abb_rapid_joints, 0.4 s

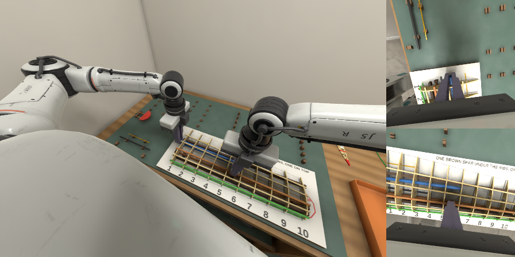R joints 104 6 -110 102 -79 69 -98, 365 29 74, 0 1 -100, 15 -99 -1, 0. L joints 80 66 -89 121 82 -86 155, 377 284 53, 0 2 -100, 99 16 0, 9. Torso joints 397. Base. Head 34 49. Camera 134 44 504, 55 37 -75, 56 -83 0
T_ROB_R: MoveAbsJ [104.3,6.2,-109.7,101.7,-78.8,69.3,-97.9], vmax, fine, tool0;
T_ROB_R: g_MoveTo 0.0;
T_ROB_L: MoveAbsJ [80.4,65.9,-89.0,121.4,82.2,-86.2,155.0], vmax, fine, tool0;
T_ROB_L: g_MoveTo 9.1;
Set_torso [397.3];
Set_base [0.0,0.0,0.0];
Set_head [34.3,48.7];

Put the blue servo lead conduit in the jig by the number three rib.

T_ROB_R: MoveAbsJ [104.0,6.0,-110.0,101.5,-79.0,69.2,-97.9], vmax, fine, tool0;
T_ROB_L: MoveAbsJ [80.5,65.9,-89.0,121.4,82.3,-86.2,154.9], vmax, fine, tool0;
T_ROB_L: g_MoveTo 24.1;
